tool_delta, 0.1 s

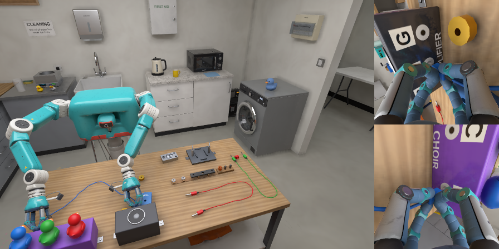R -620 781 482, 26 63 -73, -51 -56 -66, 3, tips 0 -13 121, 6 0 116, 0 3 115, -17 0 122. L -243 782 593, 31 59 -75, -72 66 22, 3, tips 0 13 121, 6 0 116, 0 -3 115, -17 0 122. Base. Camera 829, 0 51 86, 100 1 0

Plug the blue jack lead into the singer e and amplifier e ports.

R504505509500500500497t499522484i473500475m500477477r540503458 L506495509500500500497t499476483i474500476m500524477r541497458 B500500500
